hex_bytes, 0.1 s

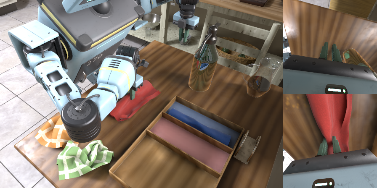R -53 652 641, 0 100 0, 79 0 -61, 17. L 205 547 935, 0 100 1, 79 0 -61, 14. Base. Camera 1446, 0 71 71, 100 0 0

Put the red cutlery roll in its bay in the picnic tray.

80480F768800800800DEB800800800800800800DF6800800800
